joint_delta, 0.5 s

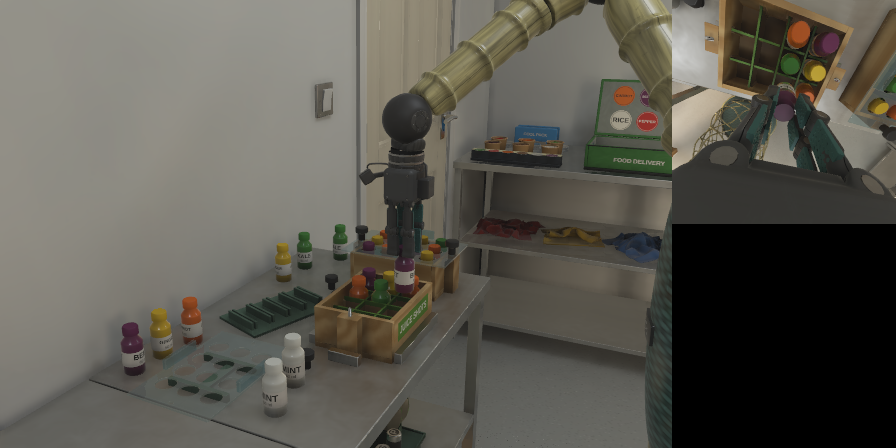R joints 153 41 23 125 -59 -57 55, 587 -271 999, 0 0 -100, -14 -99 0, 23. Torso joints 587. Base. Camera 316 845 1399, 33 -90 -30, -94 -34 -1

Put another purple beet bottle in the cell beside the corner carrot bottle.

R477495488507474537514495 B500500500
